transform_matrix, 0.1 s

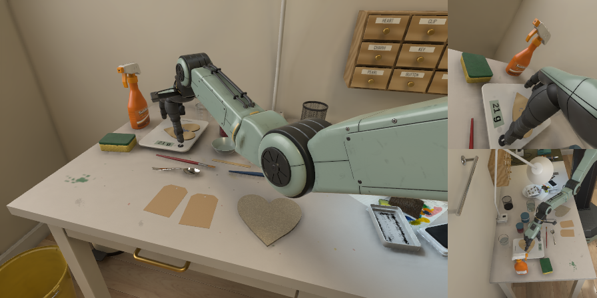R 714 -549 58, 13 -12 -98, 72 -68 18, 83, tips 19 -13 147, 20 125 148, 8 52 89, -13 49 79. Camera 355 102 403, 24 -83 -51, -96 -27 0
matrix: 0.687 0.715 0.127 0.714 0.726 -0.676 -0.122 -0.549 -0.002 0.176 -0.984 0.058; gripper: 0.083; thumb: 0.019 -0.013 0.147; index: 0.020 0.125 0.148; middle: 0.008 0.052 0.089; ring: -0.013 0.049 0.079

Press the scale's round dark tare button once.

matrix: 0.687 0.716 0.126 0.714 0.727 -0.676 -0.119 -0.549 0.000 0.174 -0.985 0.057; thumb: 0.019 -0.013 0.148; index: 0.020 0.125 0.149; ring: -0.013 0.049 0.080
